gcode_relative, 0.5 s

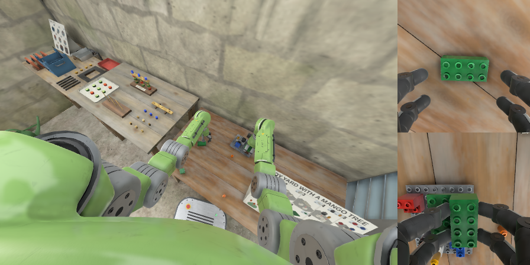R 554 -214 94, 0 -2 -100, -92 39 -1, 25, tips 18 -20 145, 18 21 145, -18 21 145, -18 -20 145. L 567 118 43, 0 0 -100, -33 95 0, 86, tips 19 51 147, 18 -51 147, -18 -50 147, -18 51 147. Base. Camera 102 17 897, 51 14 -85, 25 -97 0

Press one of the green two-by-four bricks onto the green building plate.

T1 G91 G1 X-1.5 Y0.8 Z1.0 A0.0 B0.0 C0.0 S9.9
T2 G91 G1 X0.0 Y0.0 Z0.0 A0.0 B0.0 C0.0 S86.1
